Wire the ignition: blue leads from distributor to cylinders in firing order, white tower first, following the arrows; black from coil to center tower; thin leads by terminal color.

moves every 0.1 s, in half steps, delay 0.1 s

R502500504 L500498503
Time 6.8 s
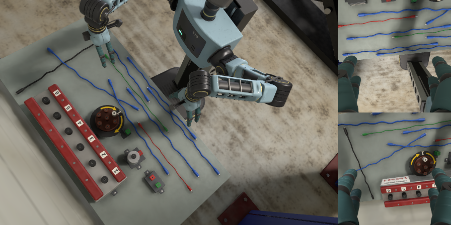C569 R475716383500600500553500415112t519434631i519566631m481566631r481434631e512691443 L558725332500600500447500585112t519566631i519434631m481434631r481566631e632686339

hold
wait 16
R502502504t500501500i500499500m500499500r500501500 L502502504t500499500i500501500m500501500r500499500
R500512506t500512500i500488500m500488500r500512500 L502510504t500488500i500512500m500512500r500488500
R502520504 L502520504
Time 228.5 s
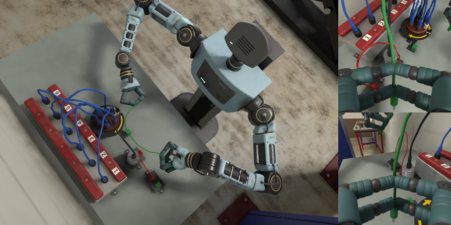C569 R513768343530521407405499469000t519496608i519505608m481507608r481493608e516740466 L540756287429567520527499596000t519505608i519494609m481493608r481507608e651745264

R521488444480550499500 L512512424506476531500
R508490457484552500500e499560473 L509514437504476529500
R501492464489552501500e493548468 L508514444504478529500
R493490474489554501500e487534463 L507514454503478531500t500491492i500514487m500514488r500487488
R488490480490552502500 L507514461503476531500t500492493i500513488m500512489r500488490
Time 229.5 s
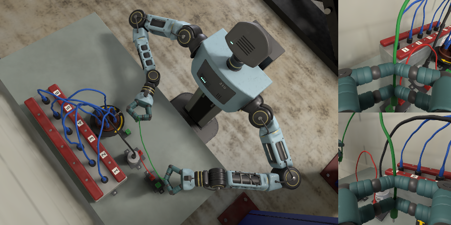C569 R513764327465503406406498535000t519496608i519505608m481507608r481493608e514761453 L542761265405532496496499600000t519505608i519494608m481493608r481507608e671745269

R484514491499554502500e524588421 L500526497497480531500
R482518493499552502500e531584419 L501536496496480533500t500490491i500516485m500515486r500485487
R482524493500552503500 L501546490496478530500t500488489i500518482m500517483r500483484
R481532492500552503500 L502558488495478527500t500487487i500520479m500519480r500481481
R481544492500552503500 L500566487495482522500t500485486i500521476m500521477r500480478
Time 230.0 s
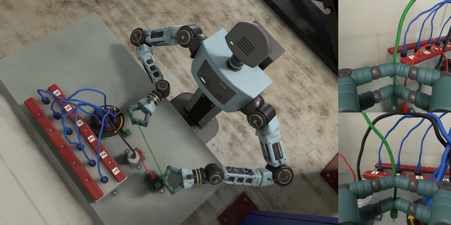C569 R508767325435501424424497565000t519496608i519505608m481507608r481493608e518776438 L542766264402512484484499599000t519504608i519494608m481493608r481507608e672762276

R482556493499548502500 L499568492496486515500t500484484i500523473m500522474r500478475
R484564491499542502500 L497562495497490510500
R487566494499530502500 L496556499t500486487i500520478m500520479r500480480
R491564495500518500500 L494548500t500489490i500518482m500517483r500483484
R494546498500510500500t500515486i500479477m500479477r500521476 L496534502t500491493i500514487m500514488r500486489
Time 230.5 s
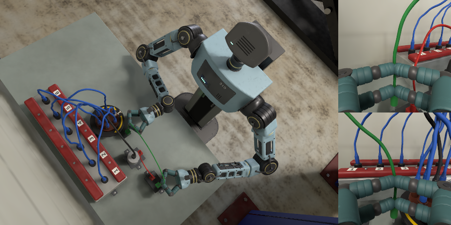C569 R504777324415500447447497585000t519496608i519505608m481507608r481493608e526787425 L541778261403501475475499597000t519504608i519495608m481493608r481506608e670781290

R497526500t500513488i500482481m500481481r500519480 Lt500492494i500513489m500512490r500488490
Rt500510491i500485486m500484486r500516485
Rt500508493i500488490m500488490r500513489
Lm500513489
hold
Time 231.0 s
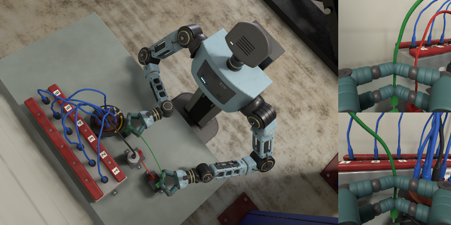C569 R503783323413500451451497587000t519495608i519505608m481507608r481493608e528789423 L541782261403500474474499597000t519504608i519494609m481493608r481507608e669784293

hold
hold
R499498504 L500496503
hold
hold
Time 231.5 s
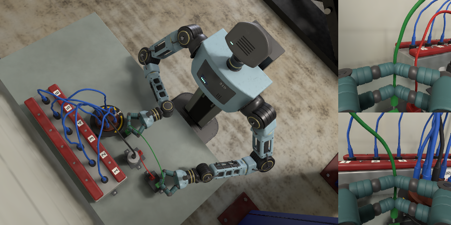C569 R503783323413500451451497587000t519495608i519505608m481507608r481493608e528789423 L541782261403500474474499597000t519504608i519494609m481493608r481507608e669784293

hold
R500500503 L500498503
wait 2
R500510503e494496500 L499508502
R499520504502500501500 L499518502
R497524503 L499524502
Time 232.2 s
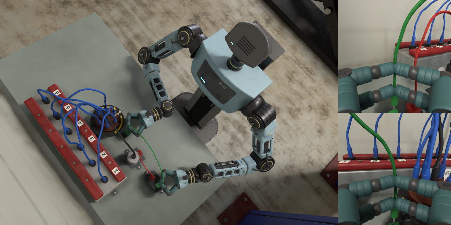C569 R503784324413500451451496587000t519495608i519505608m481507608r481493608e528788424 L541783261403500474474499597000t519504608i519494609m481493608r481507608e668784293

R500524503 L500524503
R500520503 L502520501
R503518503 L503518503
R505518504 L504518501
R505518504 L506518502
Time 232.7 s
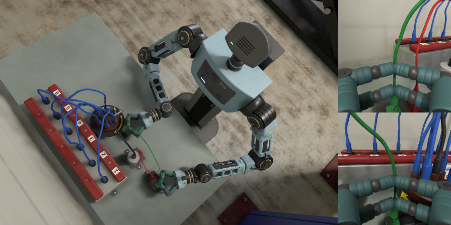C569 R502789324413500451451496587000t519495608i519505608m481507608r481493608e528788424 L541787261403500474474499597000t519504608i519494609m481493608r481507608e668786295

R503520503 L504520501
R502524501t500510492i500486488m500486488r500514487 L502526501t500490492i500515486m500514487r500486488
R500528500t500511490i500484485m500484485r500517484 L500530500t500489490i500517483m500517484r500484484
R497530497t500513489i500482482m500481482r500519481 L497530497t500487488i500519480m500519481r500482481
R497534497t500514486i500480478m500480478r500521477 L497536497t500486486i500521476m500521477r500480478
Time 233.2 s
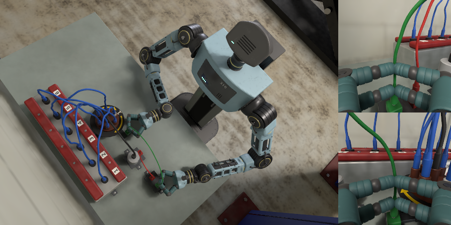C569 R503791324413499451451496587000t519495608i519505608m481507608r481493609e529789424 L541790262403499475475499597000t519504608i519494609m481493609r481507608e667787297

R495536496t500516484i500478475m500478475r500523473 L495538496t500485484i500522473m500522474r500478475
R495530496t500517482i500477472m500477472r500524469 L494532495t500483482i500523470m500523470r500477471
L494530495t500484483
R494518498 L495520496i500523471
R496508499 L497510497
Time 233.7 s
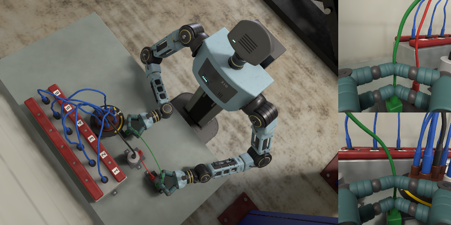C569 R503792324413498451451496587000t519496608i519505608m481507608r481493609e530789424 L541791262403499475475500597000t519504607i519495608m481493609r481507608e666788297

R496500499 L498502499
R497494500 L500494500
R497492500
Lm500523471
R499498502 L499498502499500502500
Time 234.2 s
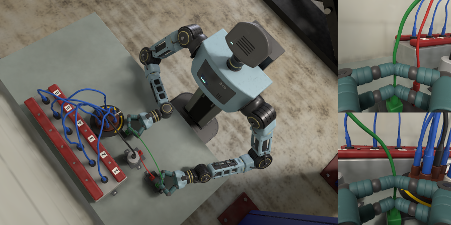C569 R503792324413501451451496587000t519496608i519505608m481507608r481493609e530790425 L541791261403501474474499597000t519504607i519495608m481493608r481507608e668787296

R499502502r500524470 L499504502t500485486i500521475m500521475r500479476
R499504502 Lt500486488i500520478m500520478r500480479
Lt500485485i500522474m500522474r500478475
Rt500516484i500478474m500478474r500523472 Lt500484483i500523471m500523471r500477472
hold
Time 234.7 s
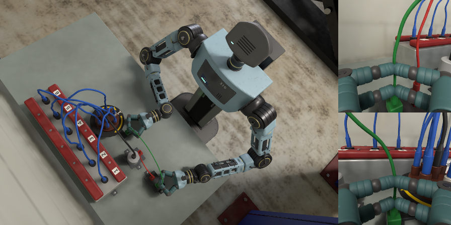C569 R503792324413500451451496587000t519496608i519505608m481507608r481493609e530790425 L541791261403500474474499597000t519504607i519495608m481493608r481507608e667788297

Rt500517482i500477472m500477472r500524470
hold
Rt500516483i500478473 Lt500484484m500523472
Rt500510488i500484481m500483481r500518479 Lt500490490i500517481m500517481r500483481
Rt500498497i500499495m500497494r500504493 Lt500503498i500502494m500503494r500497494
Rt500488501i500511501m500510500r500491499 Lt500513501i500489500m500490500r500510500
Rt500486502i500514502m500512501r500489500 L500506500t500514502i500486501m500488501r500512501
Rt500487503i500515503m500513503r500487502 Lt500513503i500486503m500487503r500513503
Rt500494501i500512502m500507502r500492502 Lt500509502i500493502m500493502r500508502
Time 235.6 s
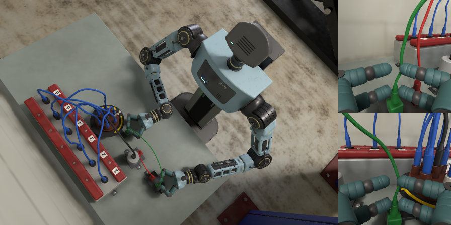C569 R503793324413500451451496587013t519484608i519514608m481515608r481486608e530790425 L541791261403500474474499597014t519516608i519486608m481486608r481515608e667788297

Rt500499500m500502501r500497501 Lt500506501m500498501r500502501
R503498503i500500501r500501501 L502498504
R508498506i500497500r500501500 L509496505t500499500i500501500m500501500
R515498510t500501500r500501500e496498505 L517496504t500496500
R526492525 L537490505
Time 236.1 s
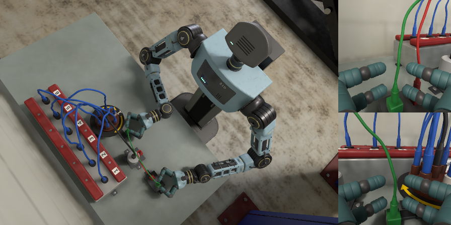C569 R503793324413500451451496587023t519481609i519520609m481519609r481481609e530790425 L541791261403500474474499597024t519522609i519482609m481482609r481519609e668788297

R533484541 L553482505
R525468560i500499500 L567468498
R511452574 L574452489
R500442587 L575436476
R500436594 L575428469
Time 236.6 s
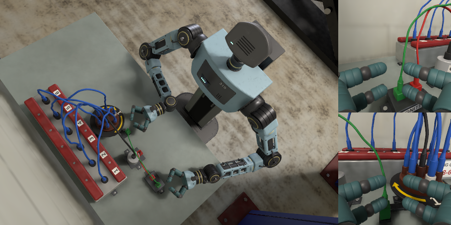C569 R507788334413500450450496587020t519482609i519518609m481518609r481482609e529788431 L553786261403500474474499597020t519518609i519482609m481482609r481518609e677783298

R509436599e479454581 L581428463
R518440596 L583436463
R518456572 L564454473
hold
R505490519
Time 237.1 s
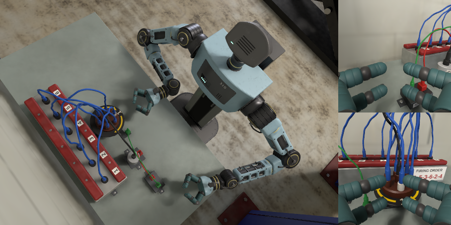C569 R510777350413500450450496587020t519482609i519518609m481518609r481482609e525780447 L567775254403500475475499597020t519518609i519482609m481482609r481518609e691768295

hold
hold
hold
hold
hold
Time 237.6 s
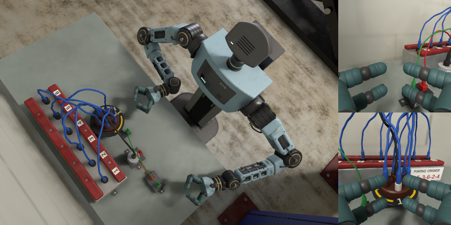C569 R510776352413500451451496587020t519482609i519518609m481518609r481482609e525779448 L568774253403500475475499597020t519518609i519482609m481482609r481518609e692766296

hold
hold
hold
hold
hold
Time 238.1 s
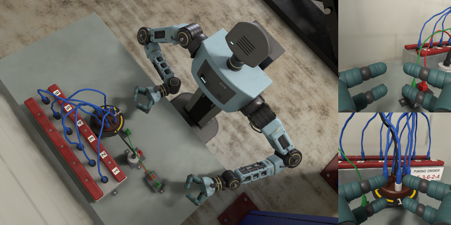C569 R510776352413500451451496587020t519482609i519518609m481518609r481482609e525780448 L568774253403500474474499597020t519518609i519482609m481482609r481518609e692767296

hold
hold
hold
hold
hold
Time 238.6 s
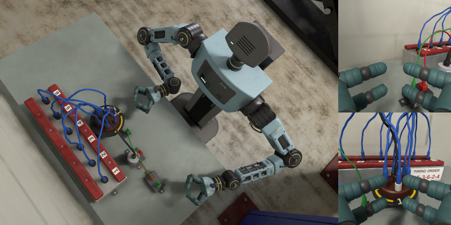C569 R510776352413500451451496587020t519482609i519518609m481518609r481482609e525780448 L568774253403500474474499597020t519518609i519482609m481482609r481518609e692767296

done
